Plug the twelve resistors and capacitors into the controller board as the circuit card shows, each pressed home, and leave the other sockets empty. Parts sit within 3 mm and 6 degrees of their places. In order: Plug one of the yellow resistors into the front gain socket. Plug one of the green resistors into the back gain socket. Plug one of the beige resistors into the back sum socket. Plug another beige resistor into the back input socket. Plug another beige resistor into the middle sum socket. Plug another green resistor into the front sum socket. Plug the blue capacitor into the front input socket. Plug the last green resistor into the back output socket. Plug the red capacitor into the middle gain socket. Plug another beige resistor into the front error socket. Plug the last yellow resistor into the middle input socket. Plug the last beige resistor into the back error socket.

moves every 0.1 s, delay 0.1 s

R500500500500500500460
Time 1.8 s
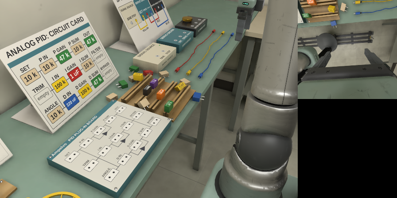C535 R585590475500600500547500588110e573515387

R495503501500498500460
R488507502501494499460
R473511505502485498478
R455514509502476497500
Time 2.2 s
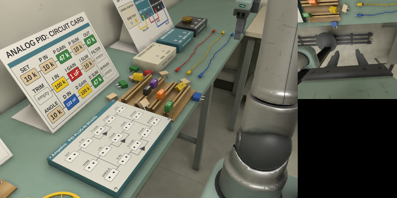C535 R579592476501600502536498593048e572515387

R444517512502472496500
R441517512503470496500
R441516512503469495500
R441517512502469495500
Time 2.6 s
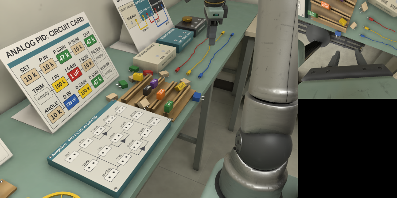C535 R553600482507600507491494599048e567517393

R441518512501470495500
R442519511501470494500
R443521512501471493500
R444523512501471493500
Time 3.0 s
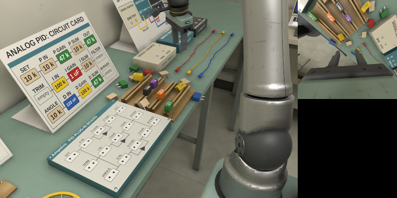C535 R527609488512599512447496584048e559522404

R444526511500471494500
R446528511500473494500e476524530
R450533510500475493500e475527529
R455538509500477494500
